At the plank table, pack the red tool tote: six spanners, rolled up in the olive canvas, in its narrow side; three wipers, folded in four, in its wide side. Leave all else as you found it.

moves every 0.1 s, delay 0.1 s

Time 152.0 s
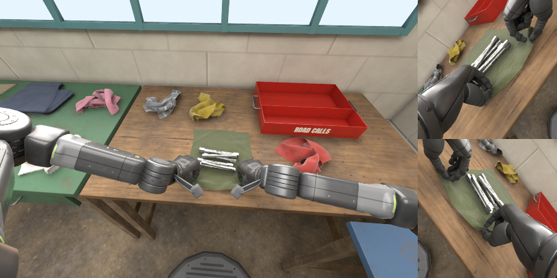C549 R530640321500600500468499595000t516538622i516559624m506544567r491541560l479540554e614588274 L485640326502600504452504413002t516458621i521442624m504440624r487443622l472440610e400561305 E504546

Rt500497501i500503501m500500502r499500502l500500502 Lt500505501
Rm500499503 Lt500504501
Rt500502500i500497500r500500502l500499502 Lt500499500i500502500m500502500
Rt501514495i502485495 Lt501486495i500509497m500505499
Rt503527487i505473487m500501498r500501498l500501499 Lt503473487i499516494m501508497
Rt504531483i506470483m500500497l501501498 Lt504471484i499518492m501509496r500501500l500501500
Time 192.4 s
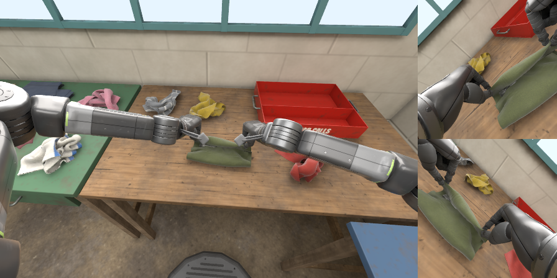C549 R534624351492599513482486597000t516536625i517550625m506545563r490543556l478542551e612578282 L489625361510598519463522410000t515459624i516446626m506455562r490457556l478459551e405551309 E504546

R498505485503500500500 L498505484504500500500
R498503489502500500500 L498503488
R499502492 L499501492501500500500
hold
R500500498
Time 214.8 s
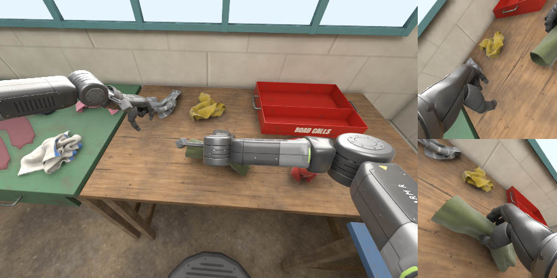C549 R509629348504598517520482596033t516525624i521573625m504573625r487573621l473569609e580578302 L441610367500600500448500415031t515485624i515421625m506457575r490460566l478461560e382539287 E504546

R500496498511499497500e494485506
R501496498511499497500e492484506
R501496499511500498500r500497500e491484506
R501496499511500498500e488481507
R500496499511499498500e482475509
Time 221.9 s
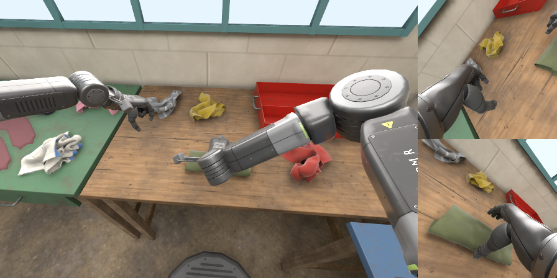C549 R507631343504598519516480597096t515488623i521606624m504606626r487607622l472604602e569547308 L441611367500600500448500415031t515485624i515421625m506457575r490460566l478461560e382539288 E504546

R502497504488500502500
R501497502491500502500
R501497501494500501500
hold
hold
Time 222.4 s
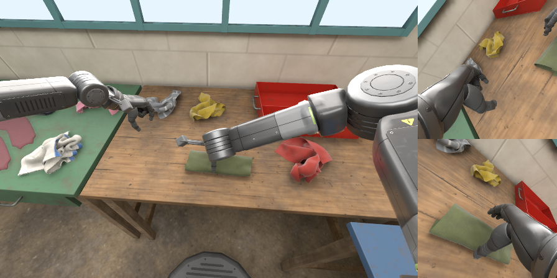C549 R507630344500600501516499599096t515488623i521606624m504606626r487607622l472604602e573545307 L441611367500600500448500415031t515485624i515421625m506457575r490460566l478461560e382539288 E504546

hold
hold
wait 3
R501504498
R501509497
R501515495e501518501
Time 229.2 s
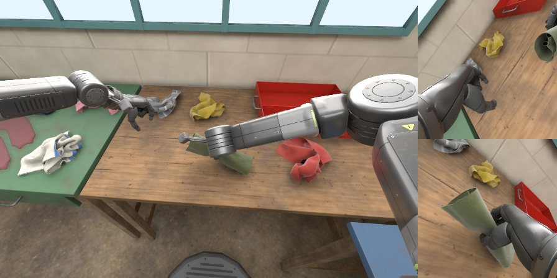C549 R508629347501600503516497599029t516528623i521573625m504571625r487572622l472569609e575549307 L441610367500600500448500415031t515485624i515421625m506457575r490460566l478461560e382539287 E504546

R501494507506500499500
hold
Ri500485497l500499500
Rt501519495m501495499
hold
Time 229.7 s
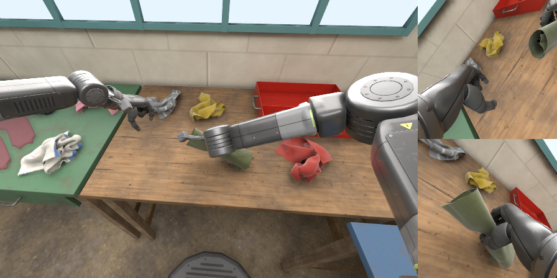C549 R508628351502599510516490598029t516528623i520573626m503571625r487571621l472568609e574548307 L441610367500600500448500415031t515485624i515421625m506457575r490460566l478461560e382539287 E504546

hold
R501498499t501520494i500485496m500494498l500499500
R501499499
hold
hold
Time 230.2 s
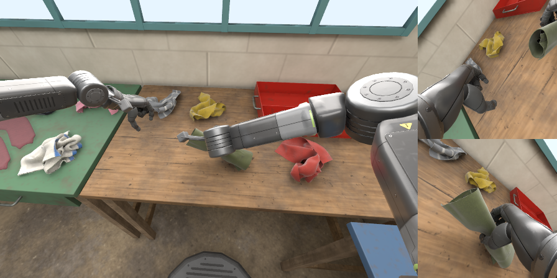C549 R508628351502599510516490598029t517527624i521573626m504570625r487571621l472567609e574548307 L441610367500600500448500415031t515485624i515421625m506457575r490460566l478461560e382539287 E504546

hold
R500497499500500498500
R500497500500500497500
R500496501500499495500
R499496501500499492500
R499495501500499491500
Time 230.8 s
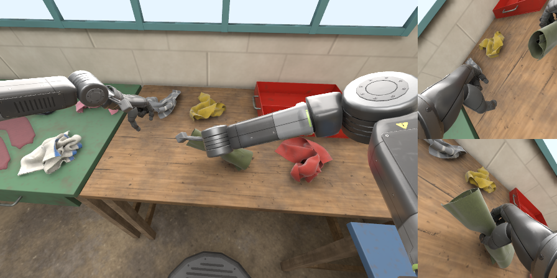C549 R508628351506599510515489598029t517527624i521573626m504570625r487571621l472567609e572548308 L441610367500600500448500415031t515485624i515421625m506457575r490460566l478461560e382539287 E504546

R498495501500499491500
R499496502501500490500
R498496502501500490500
R499496501500499491500
R499495501500499492500
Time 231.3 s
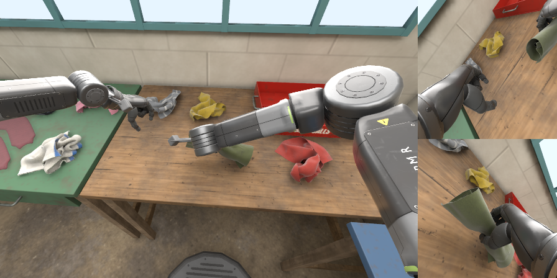C549 R508627353523597511512486598029t517527624i521573626m504570625r487571621l472567609e563546309 L441610367500600500448500415031t515485624i515421625m506457575r490460566l478461560e382539287 E504546

R500496500500500494500
R499497500500500496500
hold
R501497499500500499500
hold
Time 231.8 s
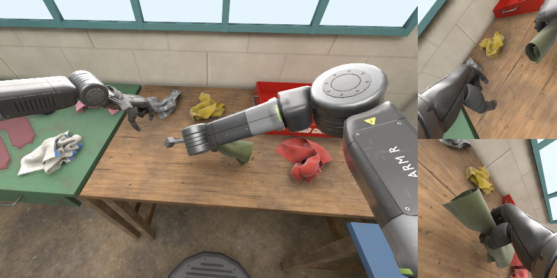C549 R508626353532594510510486599029t517527624i521573626m504570625r487571621l472567609e559546309 L442610367500600500448500415031t515485624i515421625m506457575r490460566l478461560e382539287 E504546

hold
hold
hold
hold
hold
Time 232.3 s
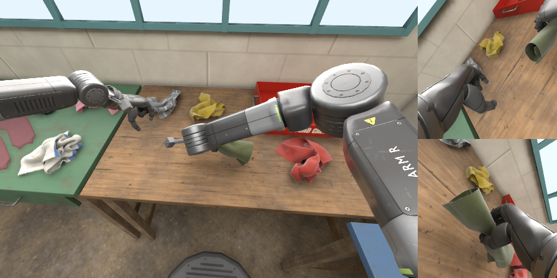C549 R508626353532594510510486599029t517527624i521573626m504570625r487571621l472567609e558545309 L442610367500600500448500415031t515485624i515421625m506457575r490460566l478461560e382539287 E504546

hold
R500497501501500500500
R500497503503500499500
R500496505505500498500
R501495508507499498500
R501494511509499497500e495508501
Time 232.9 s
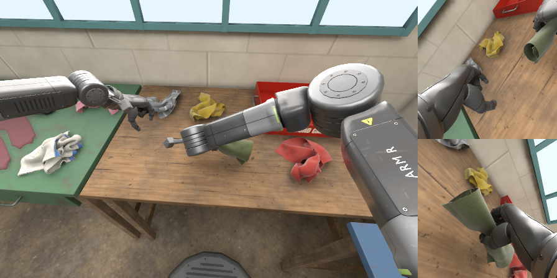C549 R507626355533593514510482598029t517528624i521572625m504570625r487571621l472567609e557546309 L441610367500600500448500415031t515485624i515421625m506457575r490460566l478461560e382539287 E504546

R501494513510500497500e497514501
R501495513510500497500e497517501
R501494514511500496500e497517500
R501495513511500496500i499486497e497518500
R501494513511500496500e496518500
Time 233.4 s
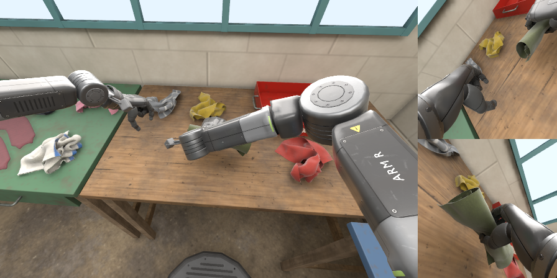C549 R508624363538587530507465593028t518528624i521571625m504569625r487570621l472567609e556552309 L441610367500600500448500415031t515485624i515421625m506457575r490460566l478461560e382539287 E504546

R501495513511499497500t499518494m500495499l500499500e499518499
R501494513511499497500e497518499
R501496511510500497500i500490498e497516498
R500500507509500497500l500499500e494515498
R500502504508500498500e491511499
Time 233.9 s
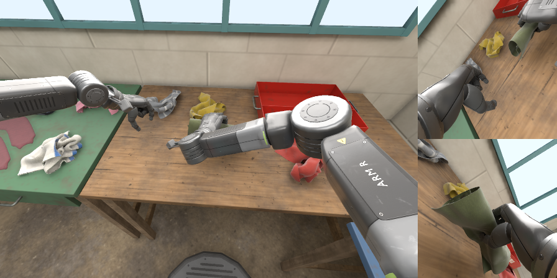C549 R508623371543578545504448585022t518530623i520566624m504568625r487570621l472566609e555561309 L441611367500600500448500415031t515485624i515421625m506457575r490460566l478461560e382539287 E504546

R500505500507500498500t499519494m500495499l500499500e492508499
R500507496505500499500e492506499
R500507493503500499500i500490498e492504499
R500507492502500500500l500499500e492503499
R499507490502500500500i500489497e493503499
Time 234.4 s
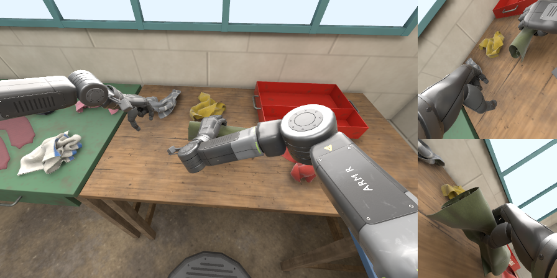C549 R508626371546571554502439579022t518530623i521566625m504567625r487570621l472565609e551565308 L442610367500600500448500415031t515485624i515421625m506457575r490460566l478461560e382539287 E504546

R499506490e493503499
R498506489501500499500e493504499
R499506489501500499500e495504498
R499507489501500500500e495505498
R499505490501500500500e494504499
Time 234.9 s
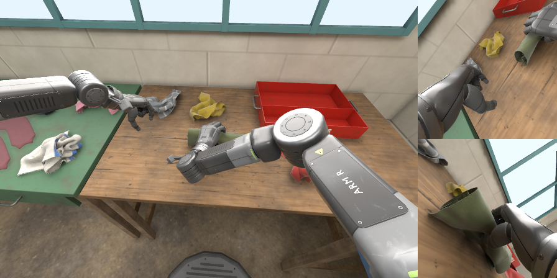C549 R507631367546569555502437577021t518530623i521565624m504567625r487570621l472564609e549568308 L442610367500600500448500415031t515485624i515421625m506457575r490460566l478461560e382539287 E504546

R499506490501500500500e493504499
R499505491501500500500e494504499
R499503492e495503499
R500503493e496503499
R500501495e496502499
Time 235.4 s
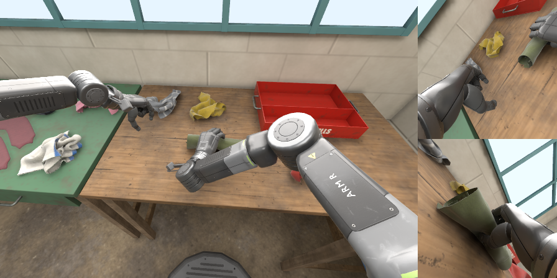C549 R506634363546568557502435576021t518530623i521565624m504567625r487570621l472564609e546569307 L442610367500600500448500415031t515485624i515421625m506457575r490460566l478461560e382539287 E504546

R500499497500500500500
hold
hold
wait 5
R500499498i499490498
R500501497t499519494i499491498
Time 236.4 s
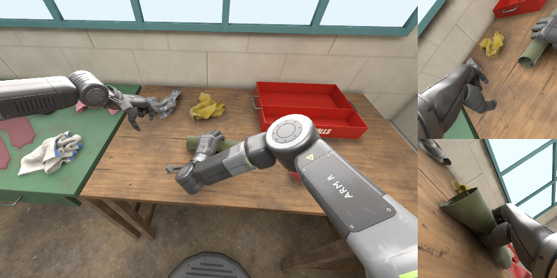C549 R506635362546568557502435576021t518530623i521565624m504567625r487570621l472564609e546570307 L442611367500600500448500415031t515485624i515421625m506457575r490460566l478461560e382539288 E504546

R500503497501500500500t499518495
Rt499513496i500493498m501497499l500501500
Rt498502500i501500500m500501500r501500500l500505500
R500497500t497495501i501504501m500503501l500508500
R500497501t497494501i500505501
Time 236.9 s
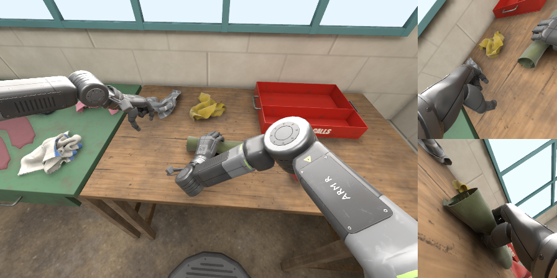C549 R506637361546567558502434575024t518528624i521566625m504568625r488570621l472567609e545571306 L442611367500600500448500415031t515485624i515421625m506457575r490460566l478461560e382539288 E504546

R500496501t497493500i500507500m500505500r500503500l500506500
R500497501t497497500i500503500m500502500r499501500l500502500
R500497501t498494500i500505500m500505500r499505500l500505500
R500497501t498497499i500501500m500502500r500503500l500503500
R501497501t499493499i500504500m500505500r500506500l500506500
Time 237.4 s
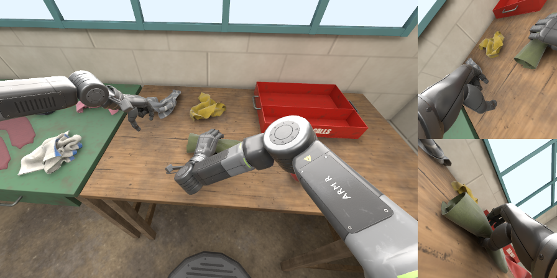C549 R505636363546567558502434575041t515518625i521574626m504574626r487574621l472576609e545571307 L442611367500600500448500415031t515485624i515421625m506457575r490460566l478461560e382539288 E504546

R501497501t499497499i500501500m500502500r500502500l500502500
R500497499t500494500i500505500m500505500r500505500l500505500
R500497497t500496500i500503500m500503500r500503500l500503500
R499496494t500493500i500506500m500506500r500506500l500505500
R499496493t500496500i500503500m500502500r500502500l500502500
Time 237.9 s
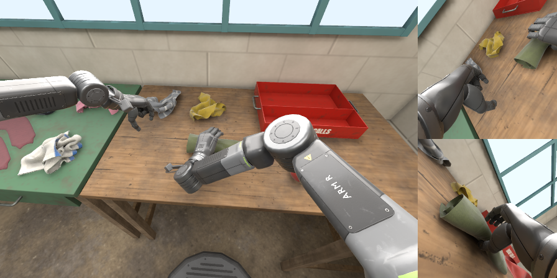C549 R505635363546567558502434575053t514511624i521579626m504579626r487580621l472582610e545570307 L442611367500600500448500415031t515485624i515421625m506457575r490460566l478461560e382539288 E504546

R499496492t500493500i500506500m500506500r500506500l500506500
R499497491t501496500i500503500m500503500r500503500l500503500
R499496491t501493500i500506500m500506500r500506500l501503500
R499496492499500501500t501495500i500503500m500503500r500503500l500502499e503501500
R500493493498499503500t500493500i500505500m500505500r500505500l500505499e509498502
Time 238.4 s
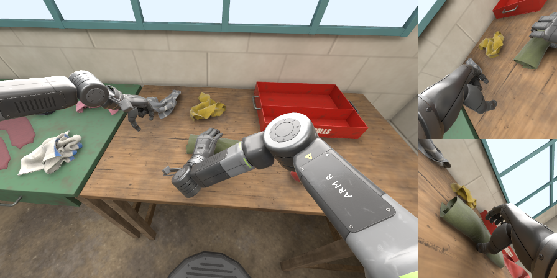C549 R504633359546567557502434576069t515503624i521587626m504587626r487587621l473588609e544569307 L442611367500600500448500415031t515485624i515421625m506457575r490460566l478461560e382539288 E504546

R502491494496498505500t500498500e515495503
R503487496495498508500i500504499m500504499r500504500l500503499e521491504
R505484498494498510500t500501500i500505499m500505499r500505500l500504499e525488504
R505484498493497511500i500504500e524482504
R505484498493497511500e521477503
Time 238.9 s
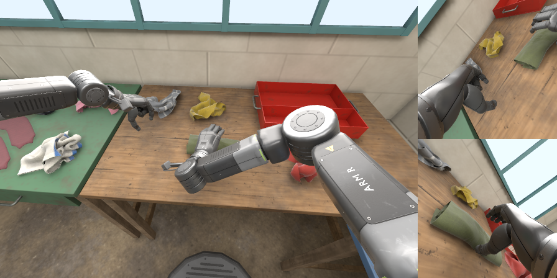C549 R505628357535577553507442581079t515500624i521593625m504593625r487594621l472595607e553566308 L442610367500600500448500415031t515485624i515421625m506457575r490460566l478461560e382539288 E504546

R504484498493497510500t500498500i500502500m500502500r500502500l500503499e521478502
R504485498494497509500l500503499
R504489498495498508500t500498500i500502500m500502500r500502500l500503499
R503492499497499505500
hold
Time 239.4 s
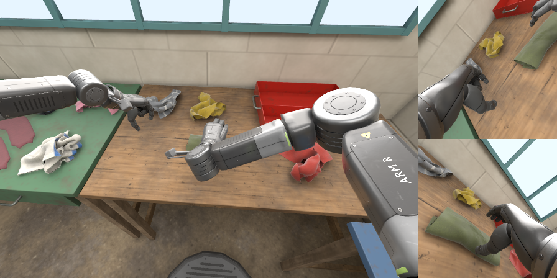C549 R506621356519587545512453587084t515497624i521597625m503596625r487597621l472597606e564556309 L441610367500600500448500415031t515485624i515421625m506457575r490460566l478461560e382539288 E504546

R501498499499500501500
hold
hold
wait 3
R501500499
hold
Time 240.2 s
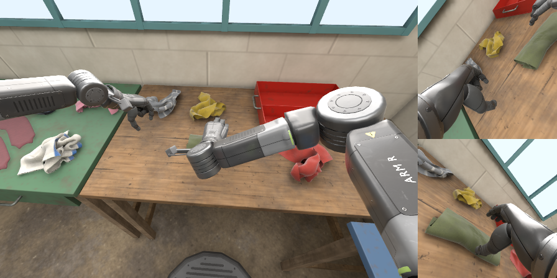C549 R506621356518588544512454588085t515497624i521597625m503596625r487597621l472598606e566556309 L441610367500600500448500415031t515485624i515421625m506457575r490460566l478461560e382539287 E504546

hold
hold
Rt505502501i500503499m501501500
Rt533521500i501511497m500510500r500504500l500501500
Rt554549488i503531486m500529496r499515497l497506497
Rt551573468i504539477m500540489r497534488l493513492
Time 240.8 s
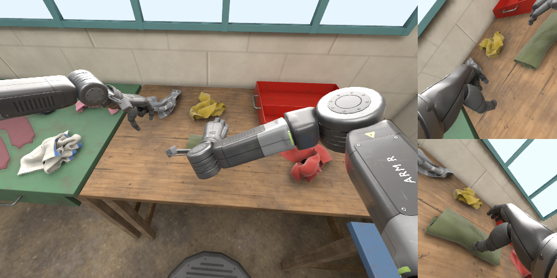C549 R506621356518588544512454588081t536508626i522605623m504603625r487600621l472598606e566556309 L441610367500600500448500415031t515485624i515421625m506457575r490460566l478461560e382539288 E504546

Rt516580454i504528480m501542479r496538480l490520485
Rt486562461i502513488m501526483r497528481l491520483
Ri501506494m500513488l494512488
Ri501505495m500505495r499506494
Rt494503499l499503497
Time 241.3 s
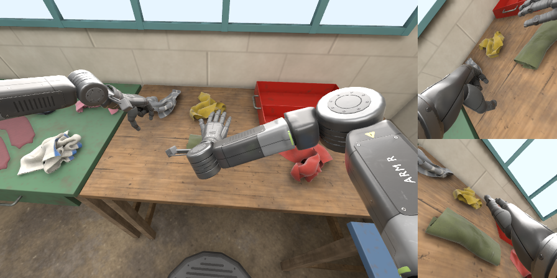C549 R506621356518588544512454588029t560602575i526641599m504651604r483642600l461619590e566556309 L441610367500600500448500415031t515485624i515421625m506457575r490460566l478461560e382539288 E504546

R501501500t497501500
R502504502501500501500
R503510505l500500499
R504516509502500502500
R505521512503500503500
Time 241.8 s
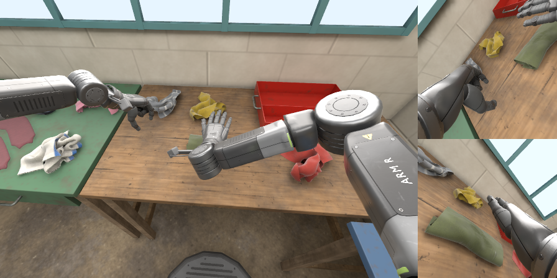C549 R506624358517588545513453587030t555604574i527643597m504653602r482644598l461620589e566557309 L441610367500600500448500415031t515485624i515421625m506457575r490460566l478461560e382539288 E504546

R505525514504500504500l499504495
R506527515504500504500e493510499
R505526514503500504500l499504495e487503500
R504521511502500503500e486501501
R503519506501500502500e488504500
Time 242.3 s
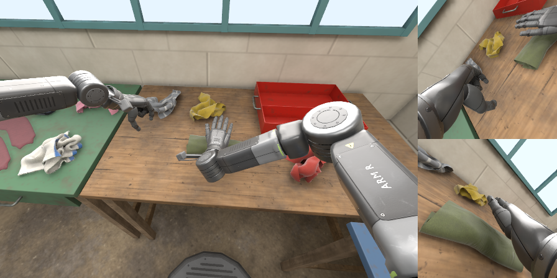C549 R508638366511586550516449585030t555604574i527643597m504653602r482644598l461621588e563564309 L441610367500600500448500415031t515485624i515421625m506457575r490460566l478461560e382539288 E504546

R502515503501500501500e490504500
R501512501e490504500
R501511499e494506499
R501508499e495505499
R501506499e495503499
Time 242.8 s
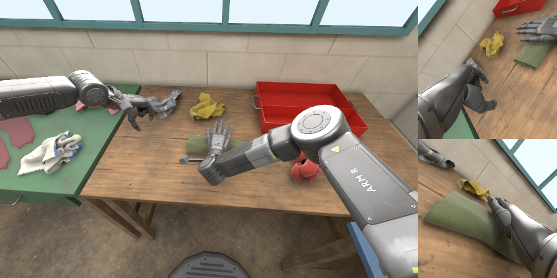C549 R509646367510586550517449584030t555604574i527643597m504653602r482644598l461621588e558566308 L441610367500600500448500415031t515485624i515421625m506457575r490460566l478461560e382539288 E504546

R501504499
R501501499
hold
hold
R501499499
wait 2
R501500499
R501501499
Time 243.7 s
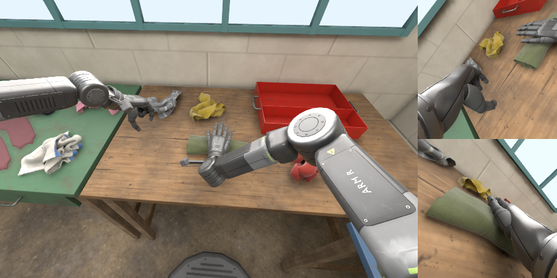C549 R509648367510586550517448584030t555604574i527643597m504653602r482644598l461621588e557567308 L441611367500600500448500415031t515485624i515421625m506457575r490460566l478461560e382539288 E504546

R500502498
R500503497
R500503494
R499504491t501500500e495501500
R499504488
